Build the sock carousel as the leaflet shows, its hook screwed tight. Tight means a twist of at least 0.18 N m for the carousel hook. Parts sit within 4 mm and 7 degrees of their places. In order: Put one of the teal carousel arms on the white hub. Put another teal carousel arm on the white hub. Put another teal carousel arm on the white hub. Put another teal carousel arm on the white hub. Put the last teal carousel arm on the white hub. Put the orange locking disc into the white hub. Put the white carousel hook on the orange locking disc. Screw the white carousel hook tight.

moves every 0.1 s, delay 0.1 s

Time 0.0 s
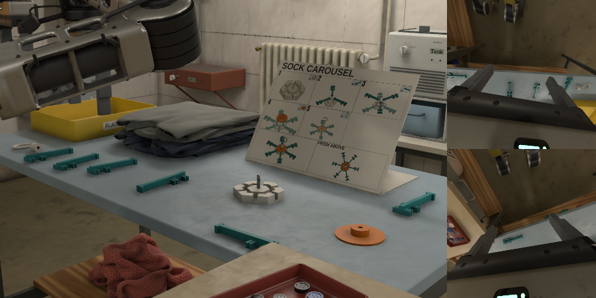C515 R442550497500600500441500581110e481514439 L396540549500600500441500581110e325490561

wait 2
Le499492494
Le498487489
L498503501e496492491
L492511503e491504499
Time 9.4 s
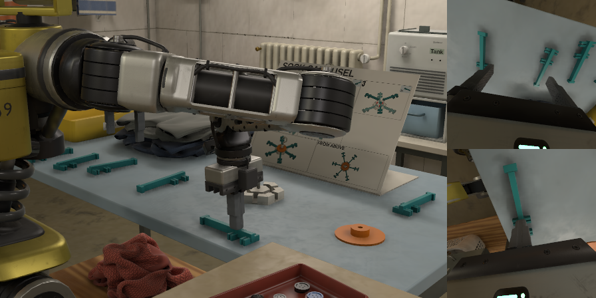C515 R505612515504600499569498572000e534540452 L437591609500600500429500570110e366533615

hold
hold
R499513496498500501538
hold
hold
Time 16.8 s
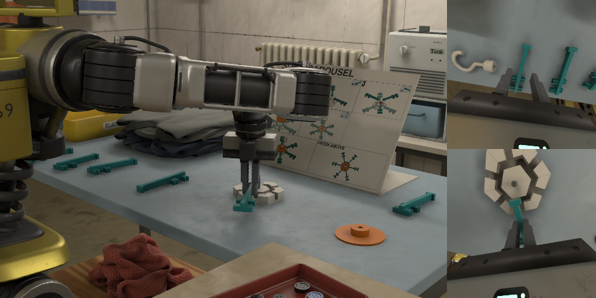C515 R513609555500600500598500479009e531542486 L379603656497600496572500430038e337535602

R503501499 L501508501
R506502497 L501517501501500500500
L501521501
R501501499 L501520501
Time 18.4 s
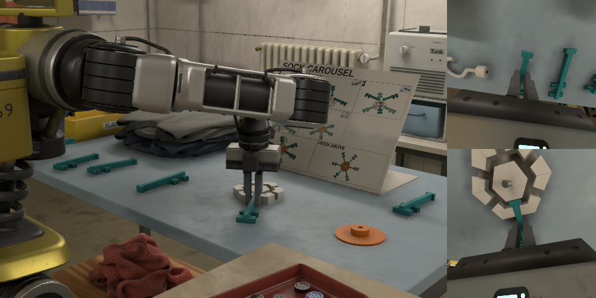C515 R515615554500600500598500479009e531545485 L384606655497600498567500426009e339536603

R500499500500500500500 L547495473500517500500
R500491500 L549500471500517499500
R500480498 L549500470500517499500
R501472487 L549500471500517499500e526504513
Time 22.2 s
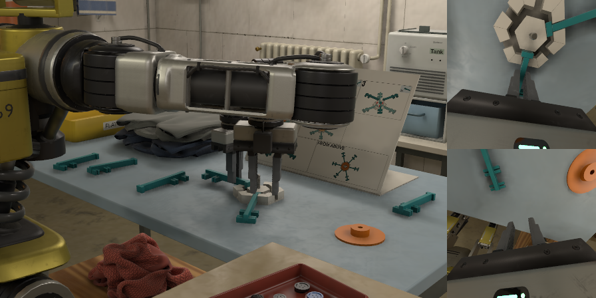C515 R518594513500600500598500479030e532534442 L505612585500600501432500427009e434547592

L500512499
L500510499
L500503500500500500521
hold
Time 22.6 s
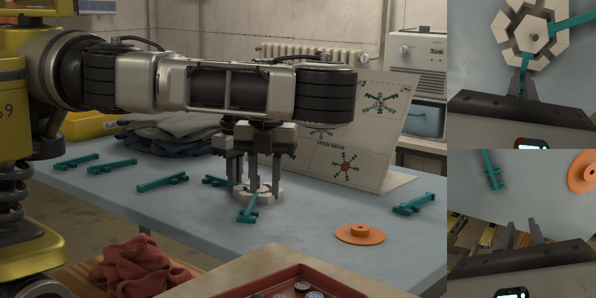C515 R518594513500600500598500479030e532534442 L505615584500600501432500427010e434549592

hold
hold
L500498500
L500492500
L500484500
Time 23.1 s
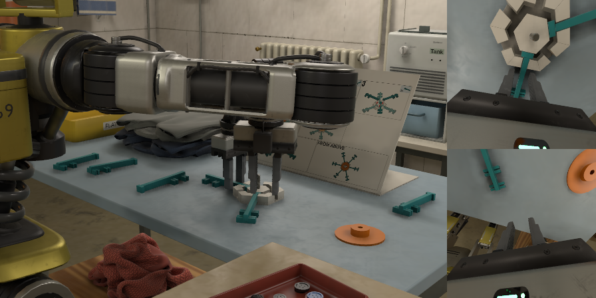C515 R518594513500600500598500479030e532534442 L505615584500600501432500427030e434549592

L500475500
L500470500
L500474500
L500481500
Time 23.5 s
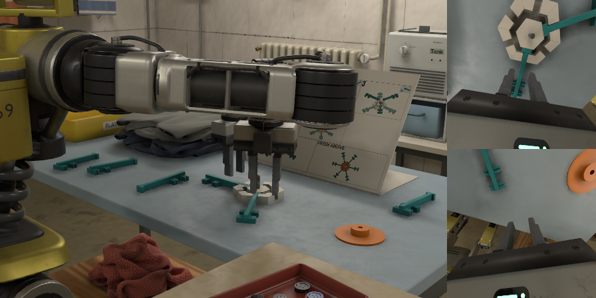C515 R518594513500600500598500479030e532534442 L505605585500600501432501427030e434544593

L500490500
hold
hold
hold
B509500500
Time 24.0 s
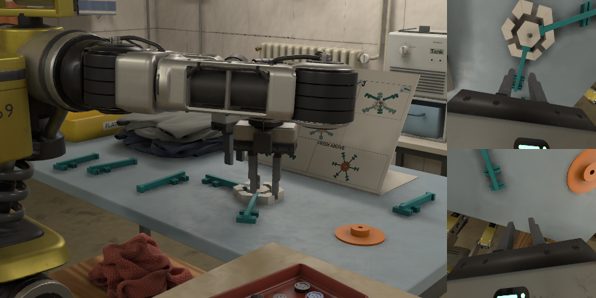C515 R518594513500600500598500479030e532534442 L505600585500600501432500427030e434541594

B524500500
L501502502499500500500 B539500501
B548500501
B549500501
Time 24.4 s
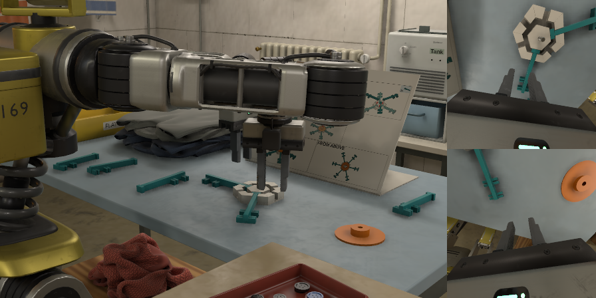C515 R524594519500600500598500479030e538534449 L511600591500600501432500427030e440542600

B543500501
B529500501
B512500500
L499498498
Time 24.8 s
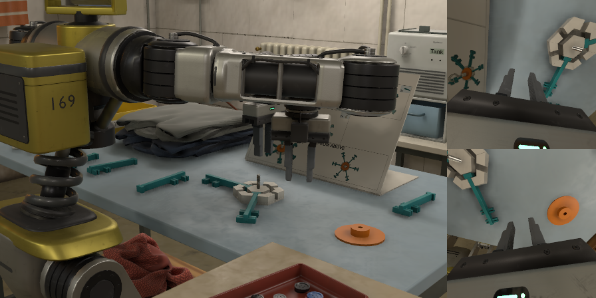C515 R538594533499600499598501479030e551534462 L524601605500600500432500426030e452542614

hold
hold
hold
hold
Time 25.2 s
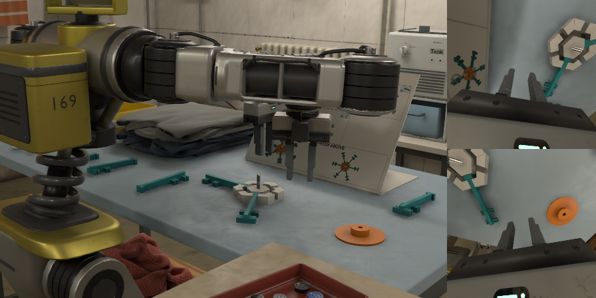C515 R537594533500600500598500479030e551534462 L524600604500600500432500426030e453542614

hold
R493500508501492500508 L496494508
R484500518501483500500 L491488519
R473500529502474500500 L486485532
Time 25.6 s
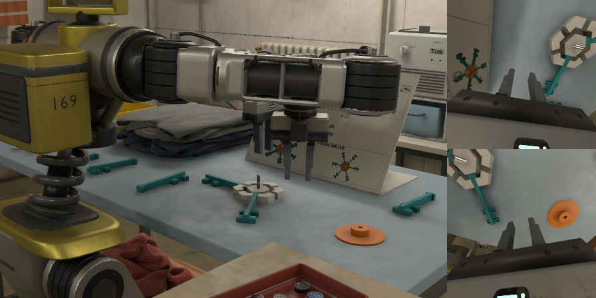C515 R535594535499600501599501487038e551534464 L523598607500600500432500426030e452541614

R466500537503467500500 L481486542
R461500540503462500500 L478491548
R459500540503460501500e501501554 L477497550
R458500538502460501500e497499555 L477500551
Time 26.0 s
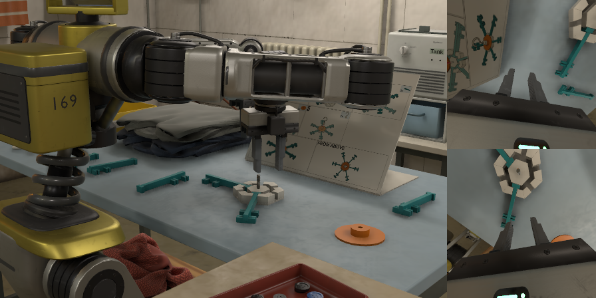C515 R520594551498600503593500537038e554536482 L514594625500600500432500426030e444538622

R457499537502461501500 L477500550
R456500536502460502500 L477500550
R455500535502460502500 L479500547
R454500534502460503500 L483500538
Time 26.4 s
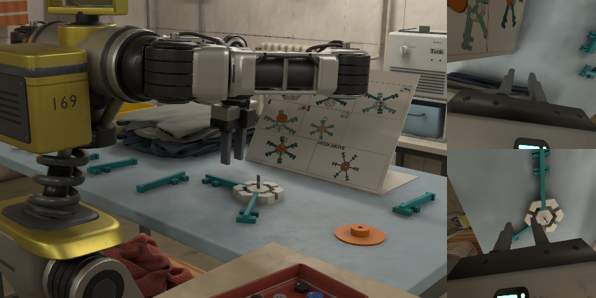C515 R501594567494600503555500584038e551536506 L504594647500600500432500426030e436538627

R453500533501460504500 L488500526
R452500530501459505500 L494500513
R451499527501459506500 L499500504
R450500524500458508500
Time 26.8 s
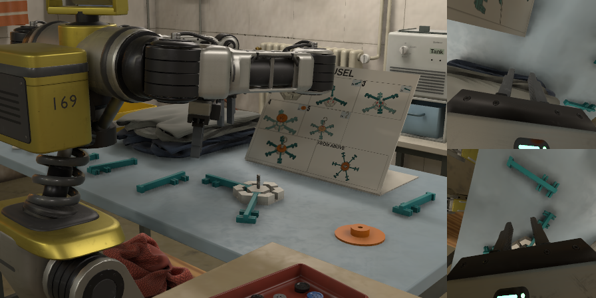C515 R480594580487599499497501600038e540538528 L500594656500600500432500426030e433537628

R450503521498458509500
R456509514497461509500
R466515508496466508500
R480519503497478505500
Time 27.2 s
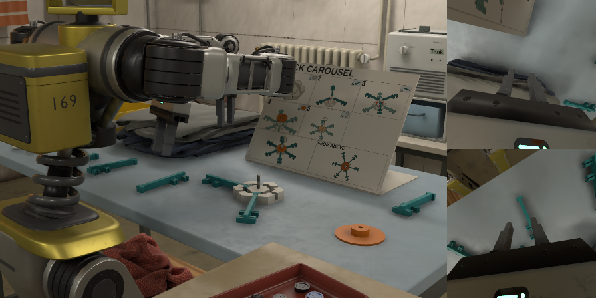C515 R460596588479596484441501581038e524542543 L500594656500600500432500426030e434537628

R491517501499489503500 L500500500
R497510500
hold
hold
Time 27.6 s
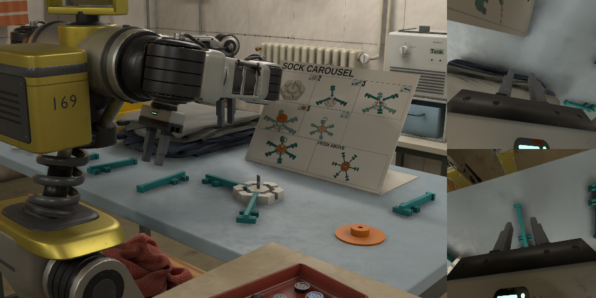C515 R456602588478595479429500571038e517547547 L500594656500600500432500426030e434537628

R501500500
hold
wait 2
R503508501
R506517502
